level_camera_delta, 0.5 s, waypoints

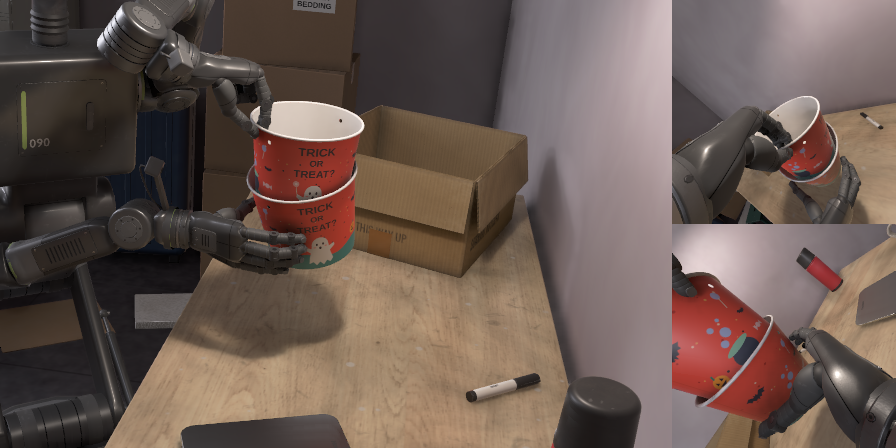R -41 540 1286, 85 -7 52, 52 8 -85, 96, tips 15 -27 114, 21 120 115, 4 121 116, -13 121 112, -29 118 91. L -81 384 1251, 40 90 17, -77 43 -47, 0, tips 15 -41 124, 23 -50 124, 6 -50 125, -10 -43 56, -22 -41 51. Camera 1556, 3 39 92, 100 -9 0

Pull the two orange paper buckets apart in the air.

R500500500t500501499i500499499m500500500r500500500l500500500 L500500500500500500500t502472487i497513493m498518488r500500500l500500500
